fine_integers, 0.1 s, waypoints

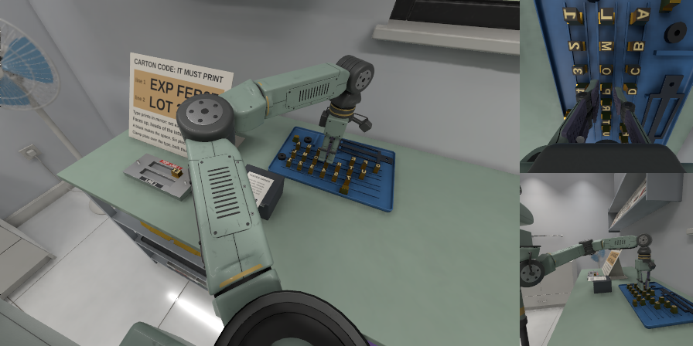R 776 1 881, 0 -1 -100, 100 -9 0, 24. Base. Head 21 46. Camera 231 28 1320, 64 24 -73, 35 -94 0
77612,70,88102,23150,21155,-38,2361,0,0,0,3599,8113

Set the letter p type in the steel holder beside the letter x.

77611,80,87109,23110,21186,-20,2360,7,-32,0,3555,8106
